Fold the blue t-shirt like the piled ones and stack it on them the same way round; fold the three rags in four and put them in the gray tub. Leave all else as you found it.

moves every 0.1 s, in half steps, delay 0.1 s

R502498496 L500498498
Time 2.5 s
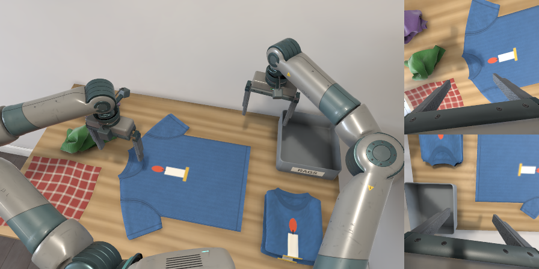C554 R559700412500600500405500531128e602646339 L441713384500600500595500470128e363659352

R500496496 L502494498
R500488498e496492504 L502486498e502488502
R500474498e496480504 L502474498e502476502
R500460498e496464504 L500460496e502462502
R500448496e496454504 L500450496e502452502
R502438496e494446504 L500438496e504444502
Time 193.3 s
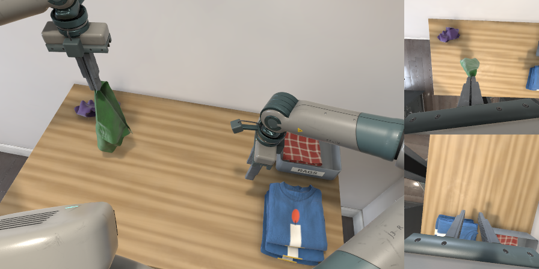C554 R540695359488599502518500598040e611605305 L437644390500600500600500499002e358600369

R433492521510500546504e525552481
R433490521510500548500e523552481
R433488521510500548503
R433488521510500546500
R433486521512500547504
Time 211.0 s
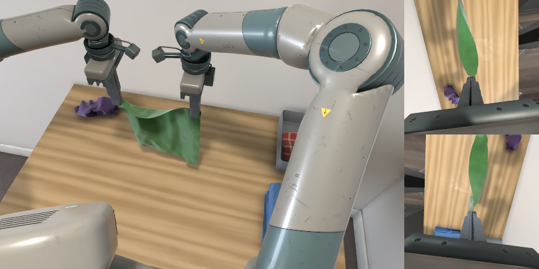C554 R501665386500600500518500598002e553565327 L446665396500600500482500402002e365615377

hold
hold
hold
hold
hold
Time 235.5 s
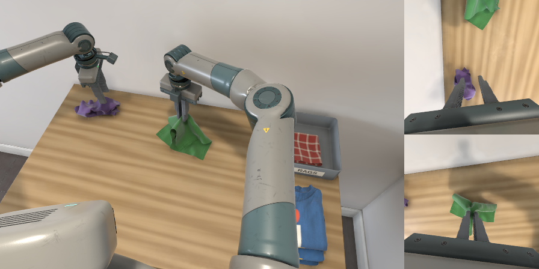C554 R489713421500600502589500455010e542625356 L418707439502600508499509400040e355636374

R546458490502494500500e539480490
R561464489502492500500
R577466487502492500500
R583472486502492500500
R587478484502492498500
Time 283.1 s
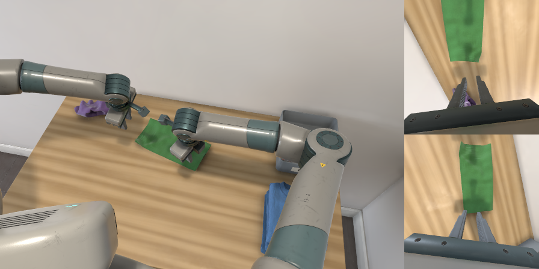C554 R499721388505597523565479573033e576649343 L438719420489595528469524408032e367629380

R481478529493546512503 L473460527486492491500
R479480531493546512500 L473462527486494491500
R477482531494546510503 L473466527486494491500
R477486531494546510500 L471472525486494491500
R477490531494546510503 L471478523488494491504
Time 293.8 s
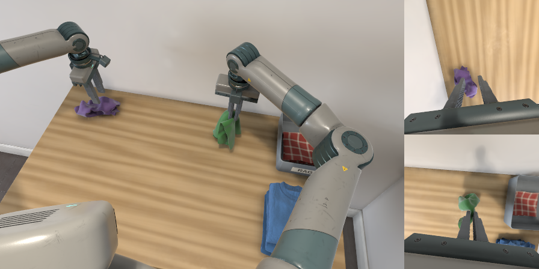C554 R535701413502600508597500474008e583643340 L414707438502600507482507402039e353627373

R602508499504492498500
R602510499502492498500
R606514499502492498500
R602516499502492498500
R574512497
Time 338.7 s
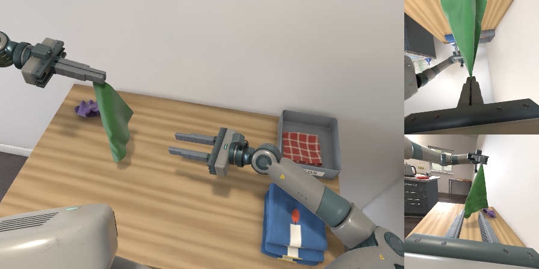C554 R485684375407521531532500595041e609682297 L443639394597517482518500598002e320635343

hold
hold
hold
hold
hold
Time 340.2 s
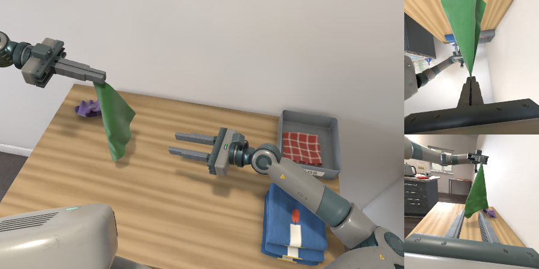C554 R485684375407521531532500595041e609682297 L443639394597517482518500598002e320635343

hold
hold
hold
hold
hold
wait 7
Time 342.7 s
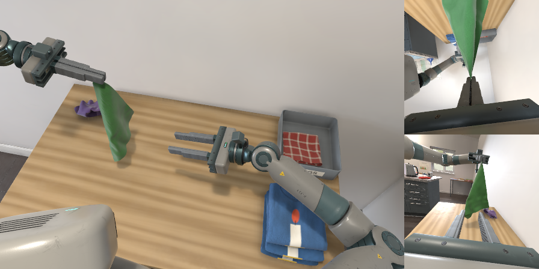C554 R484685376406521528528500596041e607684298 L443639393596517479522500598002e321636344

R489510528500474502500 L501498476500526500500
R489508526502474502497 L501496474500526500500
R489510526500476502500 L501498474500526500500
R489510526500476502500 L501498476502526500500e534522536
R489510528500476500500 L501498476502526500500
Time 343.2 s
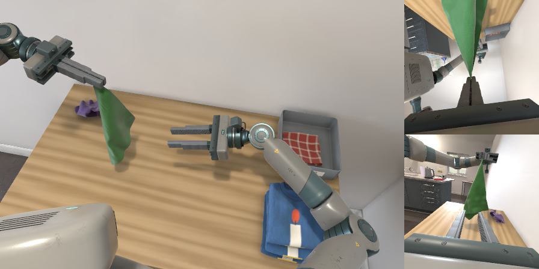C554 R482687382402520510510500600038e597689308 L443639389591517461539501592002e327639351

R491510528502474500500 L501498478500526500500
R491512528500474500500 L501498476500526500500
R491512526500476502500 L501498476500526500500
R491510528500476502500 L501498476500526500500
R491510526500476502500 L499498476500526500500e539514534
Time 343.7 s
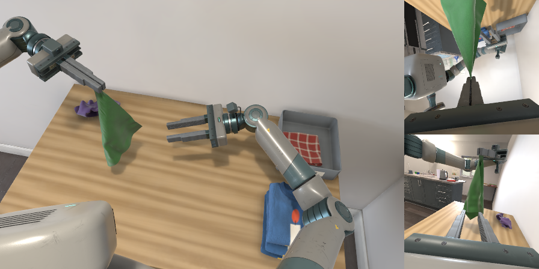C554 R479690389402519491491501600038e585688320 L443639385582517445555500583002e333641357

R491510528502476500500 L501496476500526500500e541516534
R491510528502476500500 L499498478500526500500e541518532
R491510528502474500500 L501496478500526500500e543516532
R493508524500476500500 L499498478500524500500
R495506516500482500500 L501498482500518500500
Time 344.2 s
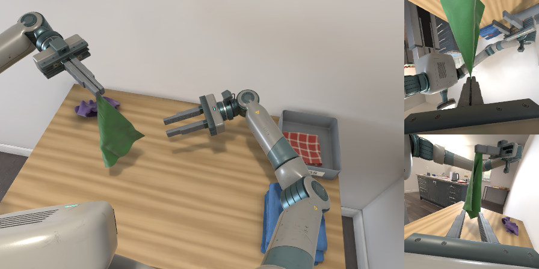C554 R477693395405518474474500596038e572685332 L443639381571517431570500572002e340644363

hold
hold
hold
hold
hold
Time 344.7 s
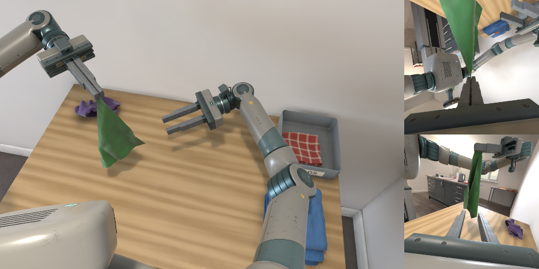C554 R476694397407517467466500594038e565682338 L443639379565517426575500566002e343645366

L500498498
hold
R502498496
hold
hold
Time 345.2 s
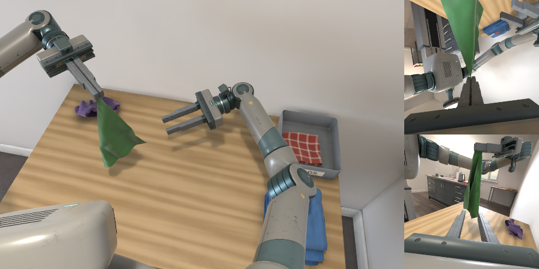C554 R476694397407518467466500594038e565682338 L442639379565517426575500566002e343645366

hold
hold
hold
hold
hold
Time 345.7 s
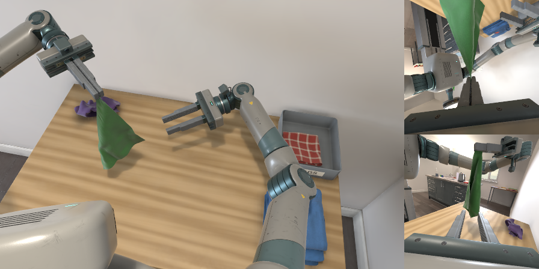C554 R476694397407518467466500594038e565682338 L442639379565517426575500566002e343645366

hold
hold
hold
hold
hold
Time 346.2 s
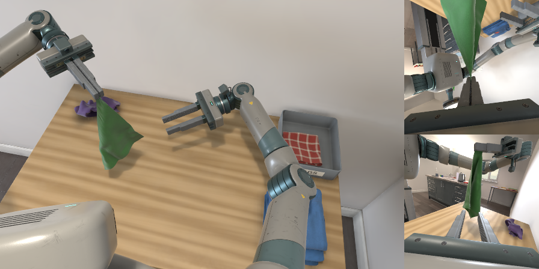C554 R476694397407518467466500594038e565682338 L442639379565517426575500566002e343645366

hold
hold
hold
hold
hold
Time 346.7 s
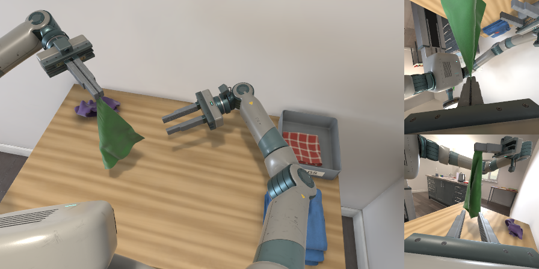C554 R476694397407518467466500594038e565682338 L442639379565517426575500566002e343645366

hold
hold
hold
hold
hold
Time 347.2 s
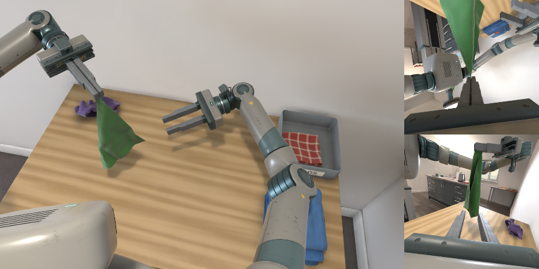C554 R476694397407518467466500594038e565682338 L442639379565517426575500566002e343645366

hold
hold
hold
hold
hold
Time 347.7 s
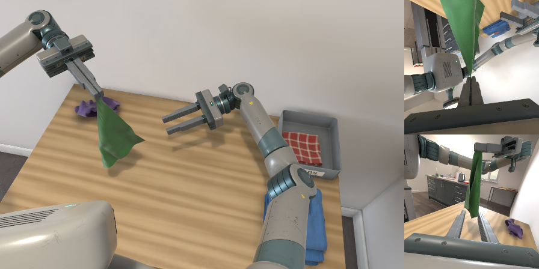C554 R476694397407518467466500594038e565682338 L442639379565517426575500566002e343645366

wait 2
R493500486500504500497
R481502475500506500500
R473506467500508500500
R469504467500508500500
R469506471500510502500
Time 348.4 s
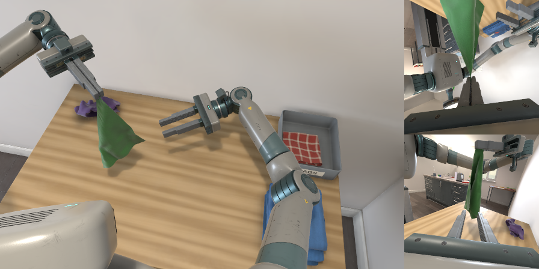C554 R473695394406518470469500595035e567684335 L442639379565517426575500566002e343645366

R467506472500510502500
R469506477500510500500
R467504478500508500500
R463506480
R459508482500502500497
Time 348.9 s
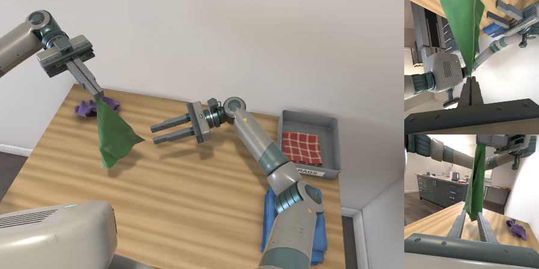C554 R466696389405518476476500597035e571690330 L442639379565517426575500566002e343645366

R457506484500502500497
R456504488
R462504490
R470504493
hold
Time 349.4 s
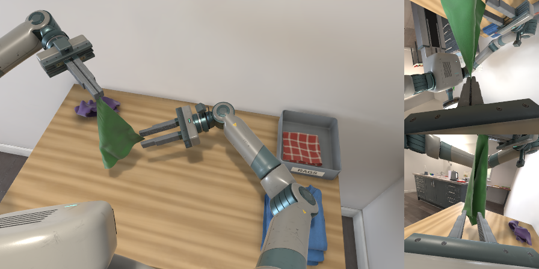C554 R458698386404518477477500597032e568692330 L442639379565517426575500566002e343645366

hold
hold
R500498496500500502492
hold
hold
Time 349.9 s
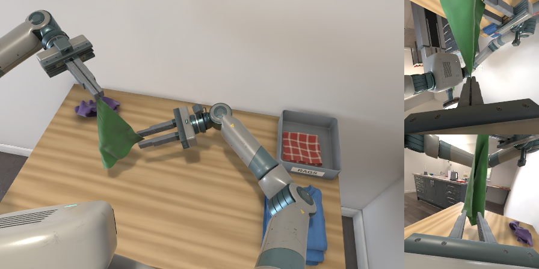C554 R456698386404517477477500597023e567693330 L443639379565517426575500566002e343645366

hold
R502496498502500500492
hold
R502496498500500500493
hold
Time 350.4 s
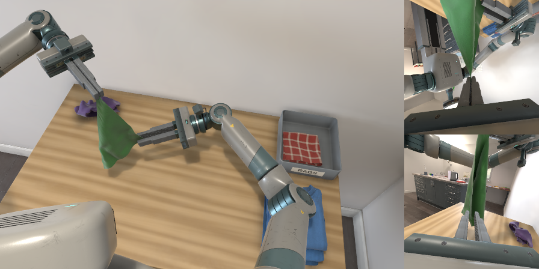C554 R456698386404517477477500597007e566693330 L442639379565517426575500566002e343645366

R500498496500500500493
hold
hold
hold
R502498498
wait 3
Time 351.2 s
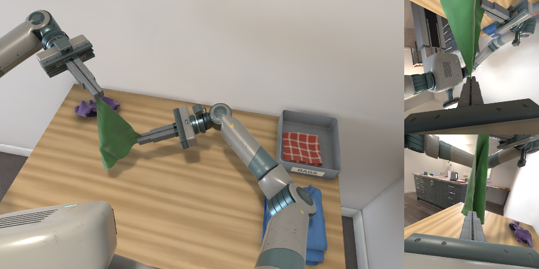C554 R456698386404517477477500597002e566693330 L442639379565517426575500566002e343645366

R514492495502502492500 L500502500500494498500
R526486491503506482500 L500506502498488498500
R537480490503508476500 L498510502496484496500e477524479
R539478488503508474500 L498512502494484496500
R541478488503508474500e558440501 L498514502494484496500
R541476490505508474500 L498514506494484496500e477522477
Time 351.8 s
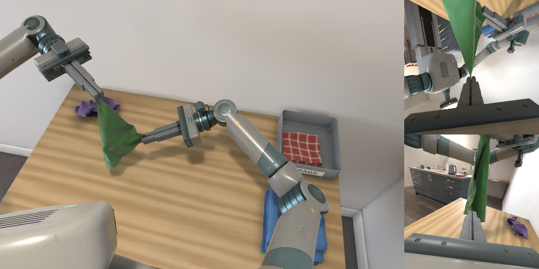C554 R461696385406528481481501598002e574687329 L442641379571514431570500571002e340647363

R541476488505510474500 L500514504496482494500e479526477
R541476488505510474500 L500512502496482494500e481530477
R543474488503510474500 L502512502496482494500
R541474488503508474500 L502514502494484494500
R543474488501510470500 L504514504496484494500e483524477
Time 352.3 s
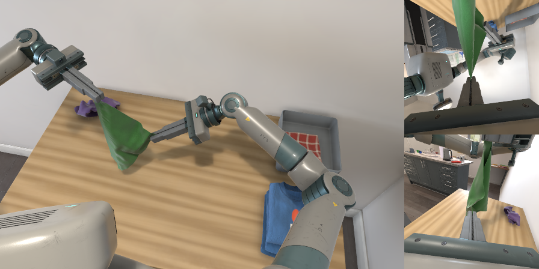C554 R469691383412546489488500599002e586674329 L442644381579509440561500580002e334652357

R545474488501510468500 L504516504496484494500e483530475
R545472486502510466500 L506514502496482494500e483528475
R547470486500510466500 L506516502496482494500e485530475
R547470484500510466500 L506516502496482494500e485528475
R547470484500510466500 L506516502496484492500e487530475
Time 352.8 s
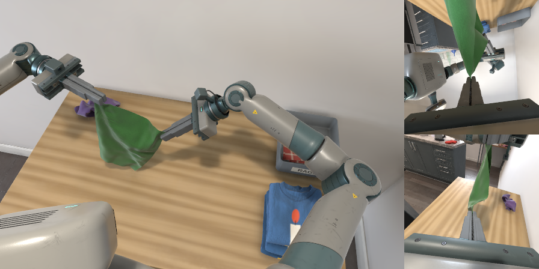C554 R478686382424565496495501600002e593658330 L442648382586504450550500586002e330657351

R545470486500510466500 L506516502496484492500e489532475
R545470486500510466500 L506516502496484492500e489530475
R543470488500510466500 L506516502496482494500e489530473
R539472486500510466500 L506516502496484492500e489530473
R537474488499510468500 L506516500496486492500e493530478
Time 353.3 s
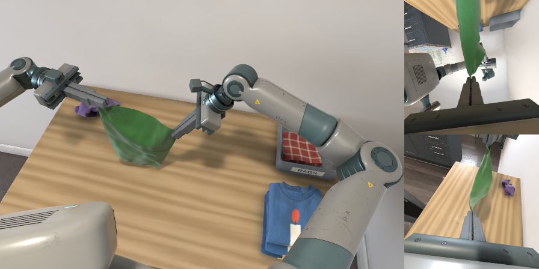C554 R487680379442581501502501600002e595642331 L443651383592497460540500592002e327663345

R535476488497508468500 L506516500496488492500e497530482
R533476489497508470500 L506516500496488494500e499528484
R533476489497506470500 L508514502498488494500e501530484
R531476489495506470500 L510514500498490494500e503530486
R529478489495506470500 L510514500498490494500e505530488
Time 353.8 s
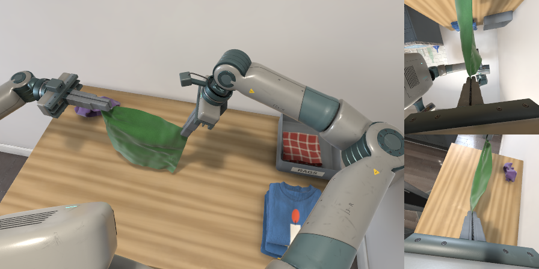C554 R494675378462592503509501600002e592628333 L444655384595492469531500595002e325668340

R528478491495508470500 L510516500498490494500e505532486
R528478491495508470500 L510516500498490494500
R526478491497508470500 L512514499498490494500
R524478491497506470500 L514512499498490494500
R522482491495506470500 L514514499498490494500e509534486
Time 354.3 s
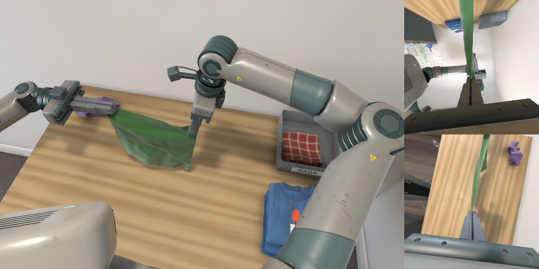C554 R500671376483598502514501599002e586616336 L446659385596487476524500597002e325674337

R520482493495506472500 L512514501498490494500e511540486
R514488493497506480500 L508510500
hold
R506496496
hold
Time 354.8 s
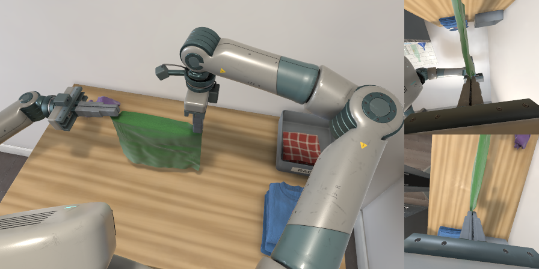C554 R503668375500600500518500598002e580609338 L448661385597483482518500598002e326679334

hold
hold
hold
hold
hold
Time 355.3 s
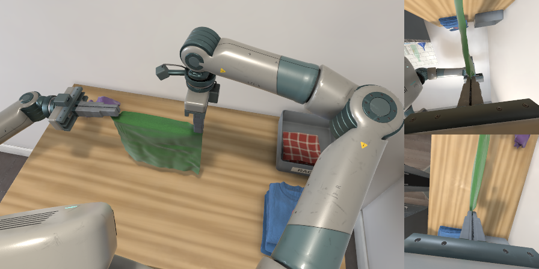C554 R503668375500600500518500598002e580609338 L448661385597483482518500598002e326680334

hold
hold
hold
hold
hold
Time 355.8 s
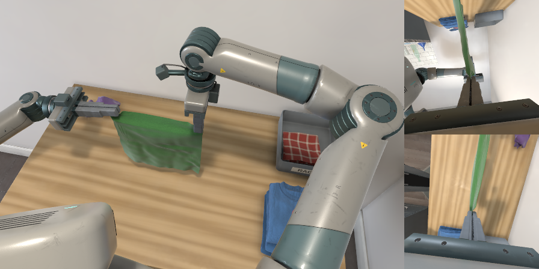C554 R503668375500600500518500598002e580609338 L448661385597483482518500598002e326679334

hold
hold
hold
hold
hold
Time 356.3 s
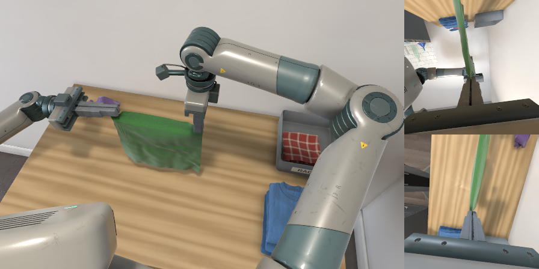C554 R503668375500600500518500598002e580609338 L448661385597483482518500598002e326679334

hold
R506506496 L502504498
R512512499 L504512500e514524499
R516520501 L506520504e520532499
R518522505 L506522506e522538499
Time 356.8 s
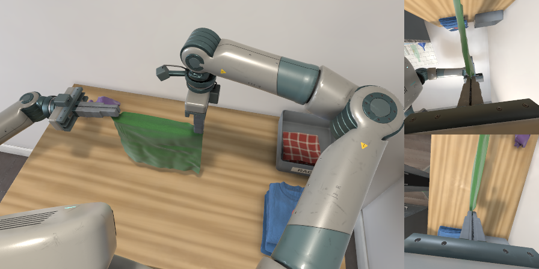C554 R504669375500600500518500598002e580610338 L448662386597483482518500598002e327680334

R518526507 L508526510e524536503
R518528511500500498500 L507526514e526536503
R517528517 L509530516e534542506
R519530523 L511530523e540546508
R521534529 L515534531e549552512
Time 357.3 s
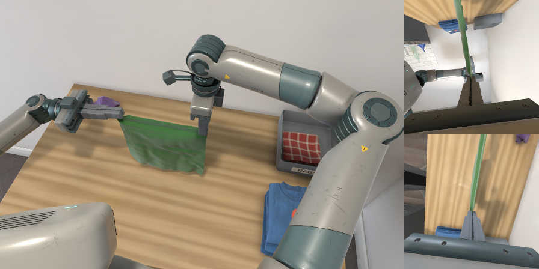C554 R507675378500600500518500598002e582613338 L450668388597483482519500598002e332688334

R524536535 L516536537e557554517
R526538543 L518538545e563550521
R526538547 L520538549502498502500e561540525
R526540549 L520538549502498504500
R524540547 L520538549
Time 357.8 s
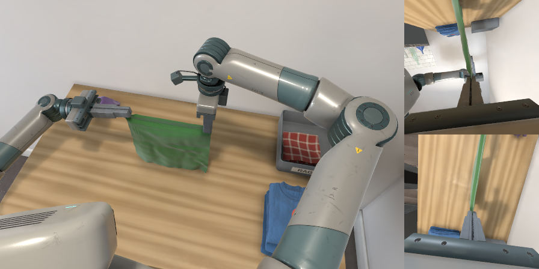C554 R511682386500600499518501598002e582618339 L453676396597483482519500598002e343699337

R524540547502500498500 L518538551
R524540549504500498500 L516540551500500504500
R524542549 L516540551502500506500
R524542551504500498500 L516542551
R524542551504500498500 L518542551502500506500
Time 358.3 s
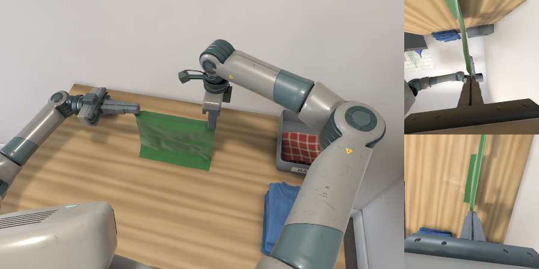C554 R514691397500600500518500598002e580624341 L457684407597485482519500598002e352702344

R522542549 L516540551502498506500
R522538547504500498500 L516538549502498506500
R520536543504500498500 L514536547502498506500
R520534541506500496500 L512532543502500506500
R518532539506502496500 L510530541502500508500
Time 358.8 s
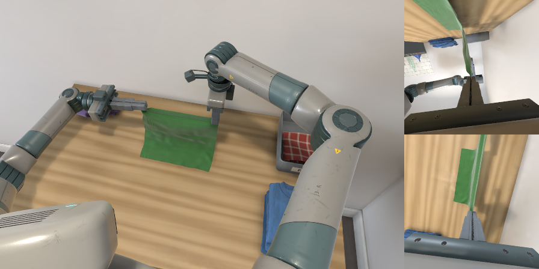C554 R518700407500600502518498598002e577630344 L460693418598488482518500598002e362702351

R516530537506502496500 L508528536
R517528533506500496500 L508528534502498506500
R515526531508500498500 L509526532502498506500
R515524531508500498500 L507524532502498506500
R513522527506500498500 L507520528502500506500
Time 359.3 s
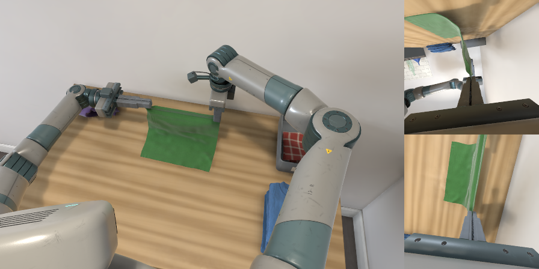C554 R520706415501600506518494598002e574633345 L463700426598491482518500598002e370700357

R513520525506500496500 L505518524502500506500
R509514516 L501512518
hold
hold
hold
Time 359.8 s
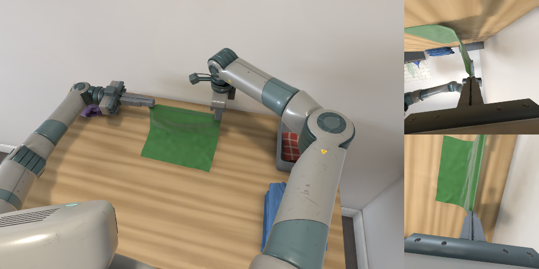C554 R521711420502600510518490598002e572636346 L464704430598494481519500598002e375698361

hold
hold
R503504488504502500500 L498504498504500504500
R499510480508502500500 L500512494506500506500
R497516470512502501500 L500520490508500506500
R498520466514502501500 L501522488508500506500
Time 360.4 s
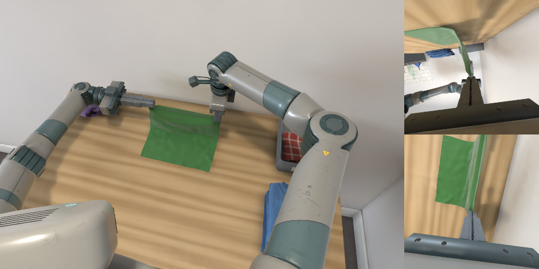C554 R521712419502599513518487598002e574636345 L464705430598496481519499598002e375698361

R496522464514502501500 L499524486508502508500
R494524464512502501500 L497526484508502508500
R492526462512502501500 L495528478510502508500
R492528460512502501500 L495532474510502508500
R492530458514502501500 L493532468510502508500
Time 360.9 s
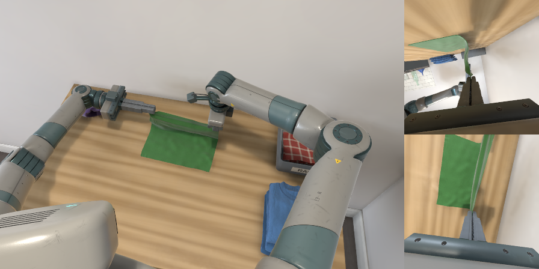C554 R519717412501598522519478596002e581639341 L464711427598502480520495598002e374699360

R492532458516502501500 L490532463508502510500
R490532456516502501500 L488532459510502510500e469504483
R490534454514502501500 L488534459510502510500
R490534452514502501500 L488532457510502508500
R490534450514502501500e517530483 L488534457510502508500
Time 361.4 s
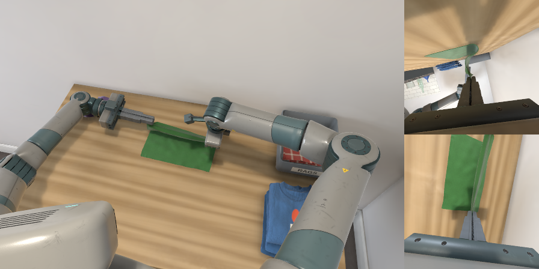C554 R517724403501595532521468593002e587644337 L463718420597509479522490597002e368701355

R490536448514502501500e517528483 L488532455508504508500
R490534448514502501500 L488532455510504510500
R488532449514502501500 L486530457510504510500
R488530453514502501500 L488528459510502508500
R490526459514504499500 L490524463508502508500
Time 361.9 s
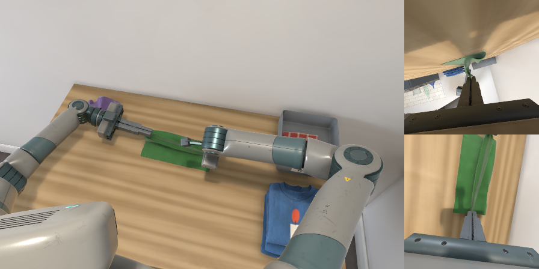C554 R515731393500591542522459589002e591650333 L461725411596517477525486596002e362703350

R492524464512504499500 L489522467506502506500
R493522468512504499500 L491518470504504506500
R495520470510502498500 L491518474504504506500
R497518476510502498500 L493514476504502506500
R497514480510502498500 L493512480504502506500
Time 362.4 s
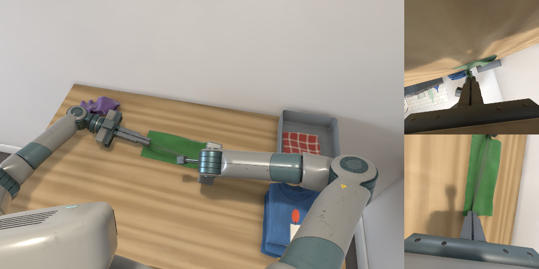C554 R513736387501587549524452585002e591658331 L460730405595521476528484595002e358704346

R497508486 L495508486
hold
L498500496502500502500
hold
hold
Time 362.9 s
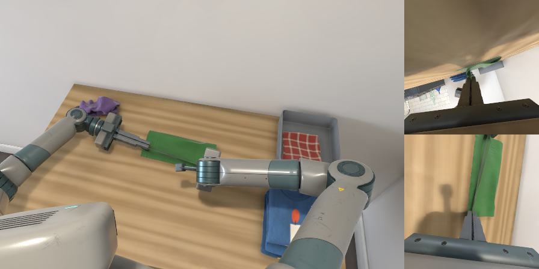C554 R512738385502585552524449583002e591661330 L460732403594524476529484594002e356704344

hold
R507480518498500500500 L501482516500500500500
R512464539494500500500 L506468534498498498500
R516454551492500500500 L510460544
R514458549490498502500e495452516 L508464542498498498500
R510468535490498502500e497460512 L507472532498498498500
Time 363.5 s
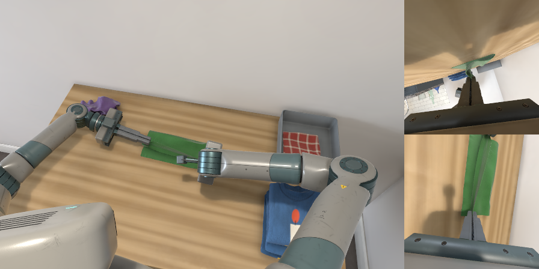C554 R513734390502587550524451584002e591657331 L460728407594523476528484595002e358703347

R507476522492498500500e498468510 L503482520498498498500
R504488508498500500500 L502492508500498500500
R502498500504500500500 L500502500502500502500
R499512488508502498500 L498512490504500504500
R497524478510502498500 L497522482504502506500
